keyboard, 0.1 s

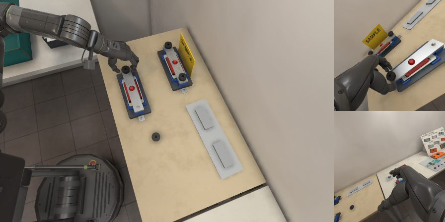R -127 361 -248, 35 60 72, 92 -7 -39, 96, tips 15 -12 123, 21 106 124, 4 106 125, -13 107 122, -28 104 102. L -145 610 416, -1 100 0, -97 -1 -24, 41, tips 15 -19 124, 24 -75 125, 7 -75 125, -10 -40 66, -22 -39 59. Camera 1525, 3 93 37, 100 -3 0

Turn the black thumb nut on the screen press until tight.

L> f1 w1 q4
